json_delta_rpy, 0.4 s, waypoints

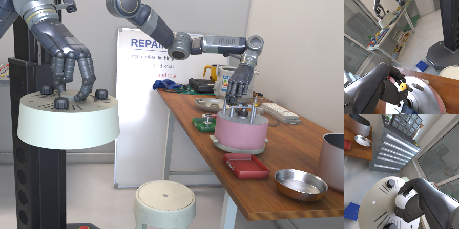R 408 -267 306, 0 0 -100, 99 15 0, 32, tips 15 24 124, 24 70 125, 6 71 125, -10 43 56, -22 42 51. L 445 457 187, -1 0 -100, -8 100 0, 17, tips 15 -31 124, 24 -62 125, 6 -63 125, -10 -40 66, -22 -39 60. Base. Camera 927 -674 460, -53 80 -28, 81 58 9

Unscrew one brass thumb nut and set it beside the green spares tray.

{"right": {"position": {"x": -0.1, "y": 0.0, "z": 0.5}, "grip": 0.18, "thumb": {"thumb_x": 2.3, "thumb_y": 26.1, "thumb_z": -8.0}, "index": {"index_x": -2.0, "index_y": -13.7, "index_z": -3.9}, "middle": {"middle_x": 0.0, "middle_y": -13.5, "middle_z": -4.5}, "ring": {"ring_x": -0.4, "ring_y": -0.4, "ring_z": 0.0}, "little": {"little_x": 0.7, "little_y": -0.9, "little_z": 0.7}}, "left": {"position": {"x": 0.1, "y": 0.6, "z": 0.3}, "rotation": {"roll": 0.2, "pitch": -0.3, "yaw": 3.5}, "grip": 0.00, "thumb": {"thumb_x": 2.6, "thumb_y": -31.0, "thumb_z": -13.3}, "index": {"index_x": -2.8, "index_y": 16.6, "index_z": -6.5}, "middle": {"middle_x": -0.6, "middle_y": 14.1, "middle_z": -7.0}, "ring": {"ring_x": 0.0, "ring_y": 0.0, "ring_z": -5.1}, "little": {"little_x": 1.3, "little_y": -0.5, "little_z": -3.9}}}
